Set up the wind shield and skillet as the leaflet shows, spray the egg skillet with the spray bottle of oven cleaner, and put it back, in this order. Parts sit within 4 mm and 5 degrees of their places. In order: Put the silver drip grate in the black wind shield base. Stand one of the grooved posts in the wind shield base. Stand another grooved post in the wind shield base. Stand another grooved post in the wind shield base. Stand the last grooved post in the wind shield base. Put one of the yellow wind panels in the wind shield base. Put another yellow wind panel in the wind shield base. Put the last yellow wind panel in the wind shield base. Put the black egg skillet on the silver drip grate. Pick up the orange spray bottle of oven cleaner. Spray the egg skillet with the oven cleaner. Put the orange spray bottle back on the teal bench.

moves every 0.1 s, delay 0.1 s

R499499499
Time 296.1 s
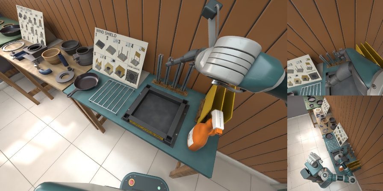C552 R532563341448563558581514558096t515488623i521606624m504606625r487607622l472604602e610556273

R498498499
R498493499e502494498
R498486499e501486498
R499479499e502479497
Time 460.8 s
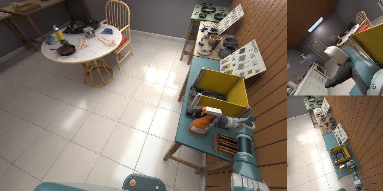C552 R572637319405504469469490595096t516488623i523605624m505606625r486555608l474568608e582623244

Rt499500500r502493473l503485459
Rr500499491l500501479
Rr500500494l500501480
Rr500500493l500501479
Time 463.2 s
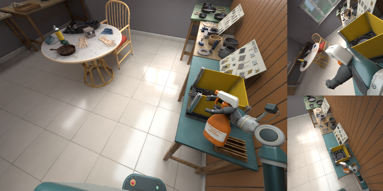C552 R576614328416529546553527580079t516495622i524589625m506589625r490540573l479538576e585621208

R504501506485514494500t499506501r500503487l500502476
R504501506484514494500r500503486
R505501506484514494500t499503500l499502475
R505501506484514494500r500504485
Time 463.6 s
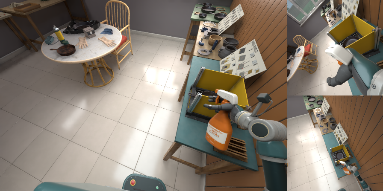C552 R579616331428544555570537562073t515501623i524589625m506589625r490540572l480537575e588619212

R505501506484514494500t499502500r500504484l499502475
R504501506484514494500t499502500
R504501506484514494500t500503501r500504484l499502474
R504501507484515495500l498503475
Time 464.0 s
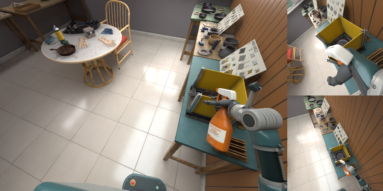C552 R582618334444559558583541538071t514504623i524589625m506589625r490539572l480536575e591618222

R504501507484514495500r500504483l498503474
R504501507483514495500
R504501507483514495500t500501500
R504501507484514495500l497504475
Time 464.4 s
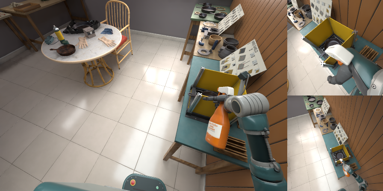C552 R585620338460572556590541511069t515506623i524589625m506589625r491539572l481534574e593617236

R504501506484513495500t500501501r499504482
R503500505486511496500r499503482
R502499504488508498500
R500499501492504499500
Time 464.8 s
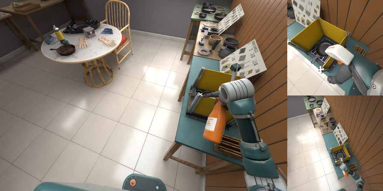C552 R587621340473582550593536490069t515505624i524589625m506589625r490539572l481534574e592615248

R499498499t501501500r499504481
hold
Rr500503481
hold
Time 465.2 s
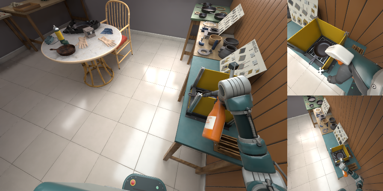C552 R588622340474583549593535489069t515506624i524589625m506589625r490539572l481534574e591615249

hold
Ri497487500m498489500r500502482l497506474
Ri499491501m497493502
Ri500485499m498486497
Rt500500501i502485498m500486497
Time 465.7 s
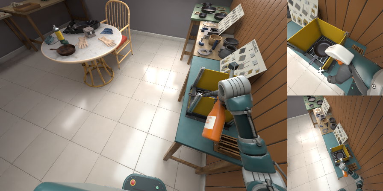C552 R587622340474583549593535489058t516506624i522578626m503580626r490538572l482533574e591615249

Ri501485497m501486496
Ri500486496m501487495l496507475
Rt500502500i499487495m501487494
Rt500503500i498487495m501488494
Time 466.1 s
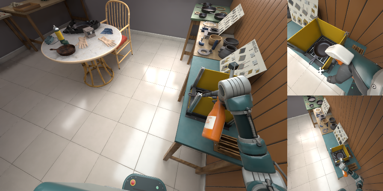C552 R587622340474583549593535489041t515504625i523558621m505561619r490538572l482533574e591615249

Ri498488494m500488493
Rt500501500i498488493m500489492
hold
Ri499489492m500490491
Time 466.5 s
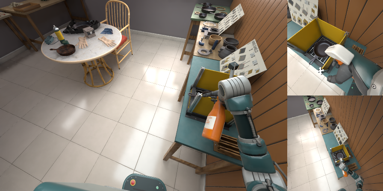C552 R587622340474583549593535489027t515505624i521547615m505547610r490538572l481533574e591615249

Ri499489492m500492494
Ri499490492m500491491
Ri498490491m500492490
Rt500502500i498491491m500493490
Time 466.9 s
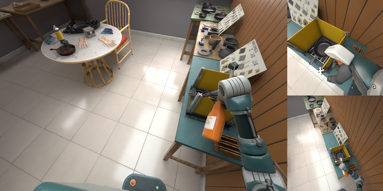C552 R587622340474583549593535489019t515504624i520540608m505536599r490538572l481533574e591615249

Ri498491491m500494490
Ri498492490m501494489
Ri498492491m501496490
Ri499492490m500498492
